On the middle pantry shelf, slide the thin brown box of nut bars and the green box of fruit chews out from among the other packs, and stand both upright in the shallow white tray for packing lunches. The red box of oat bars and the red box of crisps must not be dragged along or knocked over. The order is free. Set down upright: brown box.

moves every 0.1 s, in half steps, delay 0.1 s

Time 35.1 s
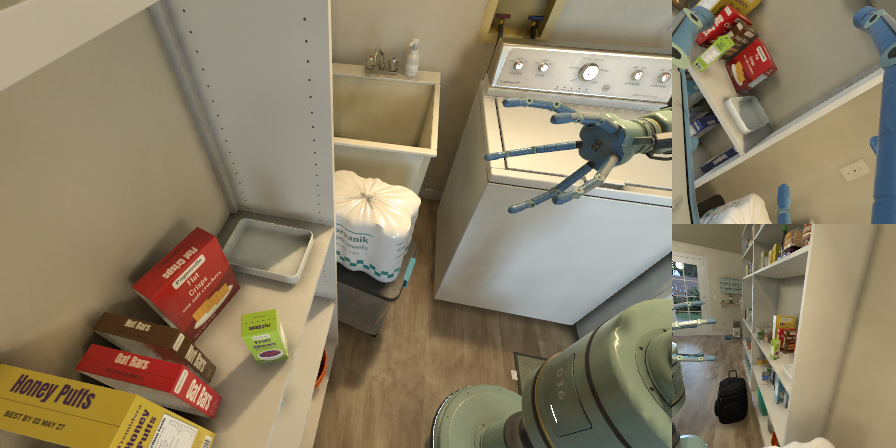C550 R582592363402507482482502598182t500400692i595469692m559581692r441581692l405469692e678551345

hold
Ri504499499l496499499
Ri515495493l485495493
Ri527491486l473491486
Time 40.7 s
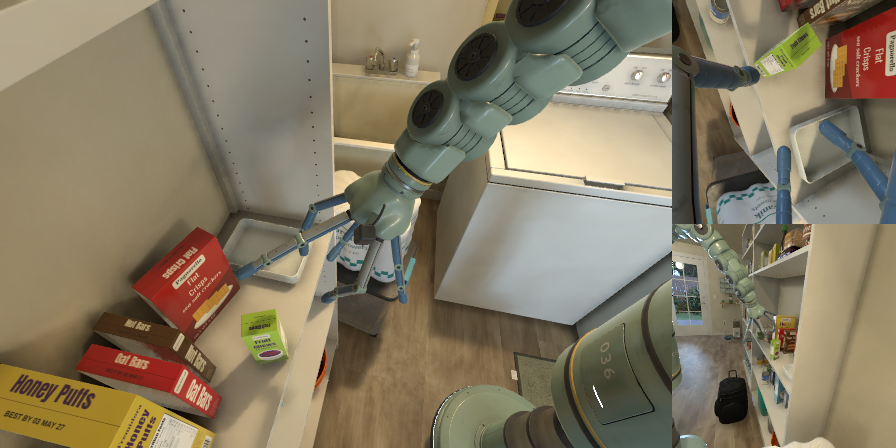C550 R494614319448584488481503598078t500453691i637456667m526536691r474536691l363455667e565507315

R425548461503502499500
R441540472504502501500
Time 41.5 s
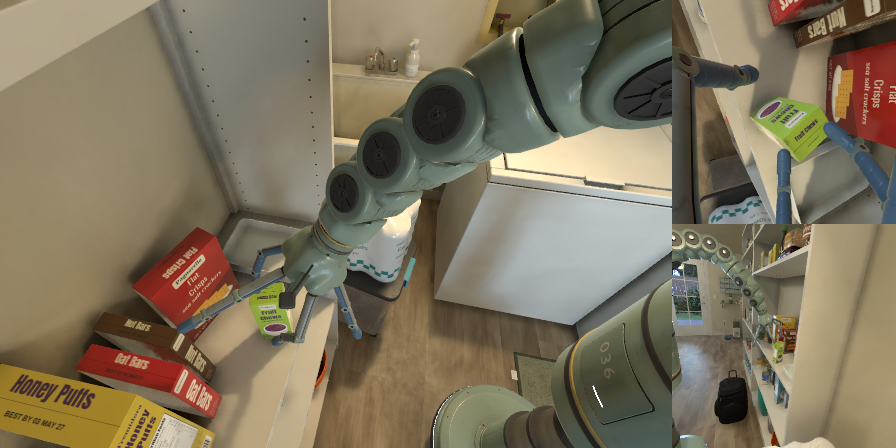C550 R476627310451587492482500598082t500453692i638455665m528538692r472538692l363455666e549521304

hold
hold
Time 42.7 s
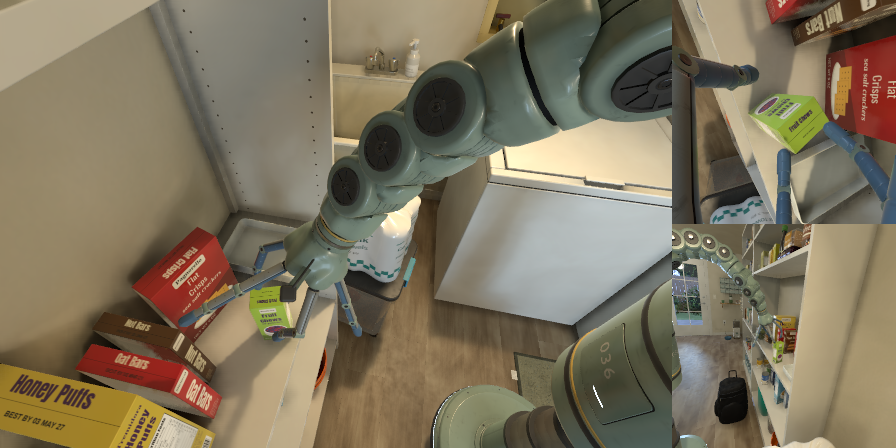C550 R477627312451587491484501599082t500453692i638455665m528538692r472538692l363455666e549521306

R507498539500506500500
R501506530
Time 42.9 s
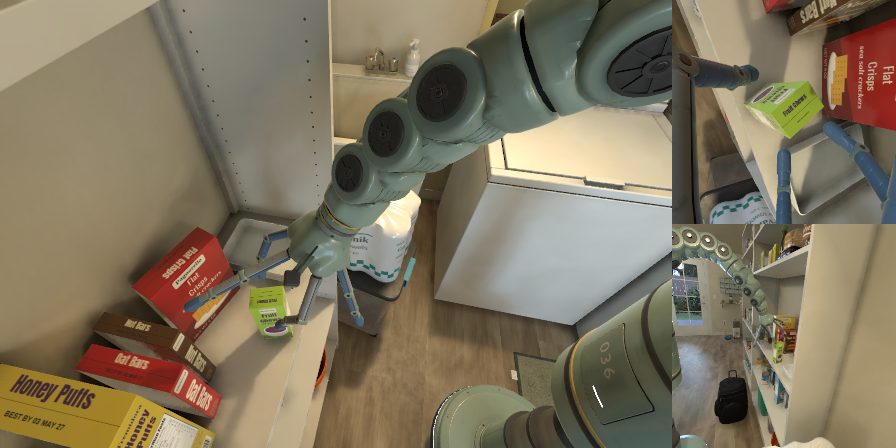C550 R478626318451587492486501599082t500453692i638455665m528538692r472538692l363455666e551520310

R497508515502502501500
R497506505
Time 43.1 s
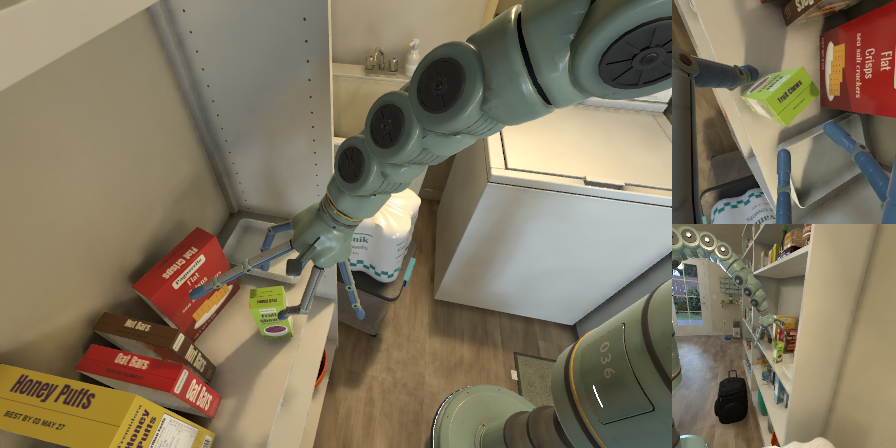C550 R478626321451587493487501599082t500453692i638455665m528538692r472538692l363455666e550520311

hold
hold
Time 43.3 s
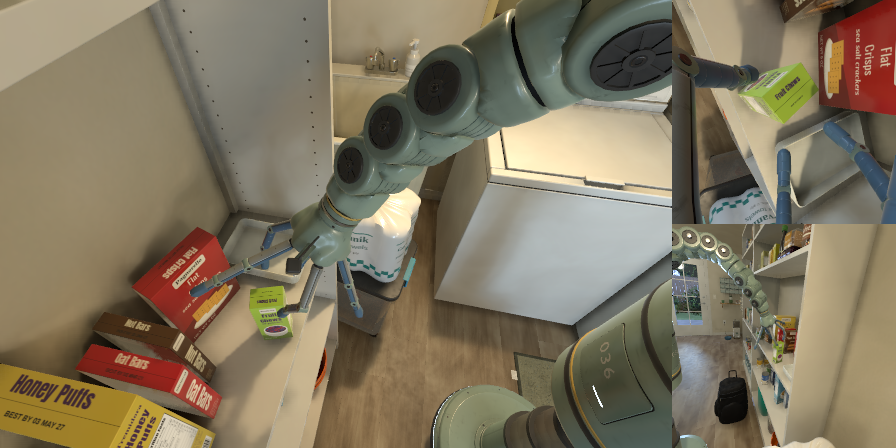C550 R478627321450587493487500599082t500453692i638455665m528538692r472538692l363455666e550521312

hold
R496508499t500505500m497496500r503496500l499500499
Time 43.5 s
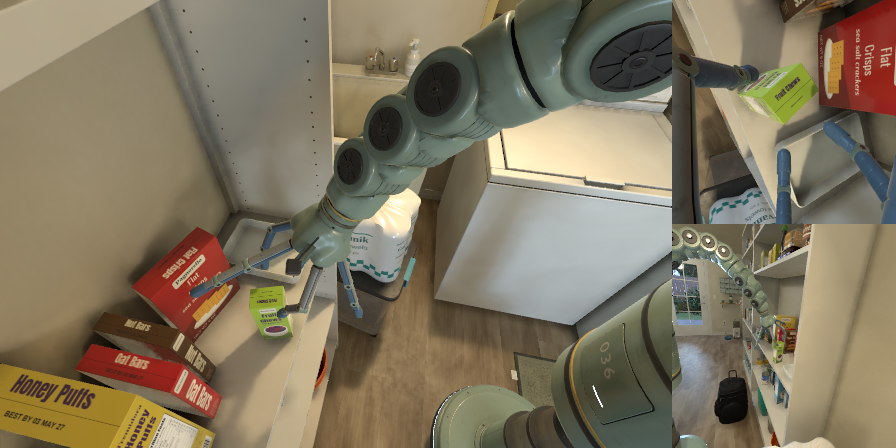C550 R478627321450587494487500599082t500453692i638455665m528538692r472538692l363455666e550521311

R491516499
R487524498500502500500t500505500m497496500r503496500
